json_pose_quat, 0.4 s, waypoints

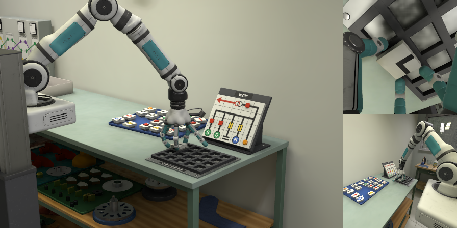R 519 -290 900, 1 1 -100, -100 -1 -1, 64, tips 0 -40 147, 113 -37 129, 23 33 147, -23 33 147, -113 -37 129. Base. Camera -882 -1652 1574, 68 68 -27, 70 -71 -1
{"arm": {"position": [0.519, -0.290, 0.900], "rotation": [0.005, -0.711, 0.704, -0.002], "gripper": 0.064, "thumb": [0.000, -0.040, 0.147], "index": [0.113, -0.037, 0.129], "middle": [0.023, 0.033, 0.147], "ring": [-0.023, 0.033, 0.147], "little": [-0.113, -0.037, 0.129]}, "base": [0.000, 0.000, 0.000]}

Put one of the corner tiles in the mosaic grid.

{"arm": {"position": [0.519, -0.289, 0.923], "gripper": 0.044, "thumb": [0.000, -0.029, 0.147], "index": [0.112, -0.037, 0.129], "middle": [0.017, 0.024, 0.147], "ring": [-0.017, 0.023, 0.147], "little": [-0.112, -0.037, 0.129]}}
